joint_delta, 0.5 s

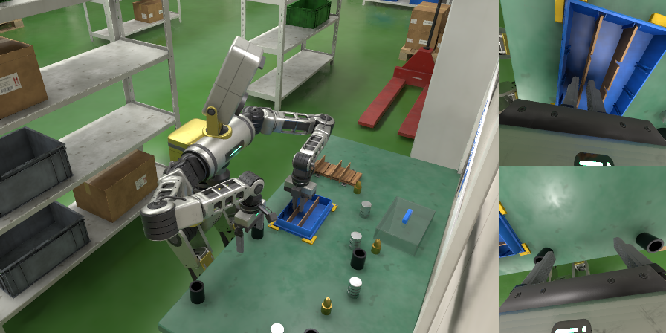R joints 122 60 -111 138 -74 84 -106, 291 -201 142, 0 0 -100, 0 -100 0, 110. L joints 76 44 -87 130 78 -92 -5, 313 128 36, 0 0 -100, 100 -1 0, 16. Torso joints 391. Base. Camera 758 -1018 1059, -41 71 -57, 86 51 1

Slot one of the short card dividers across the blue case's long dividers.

R500500500500500500500500 L516500515505525486504503 B500500500
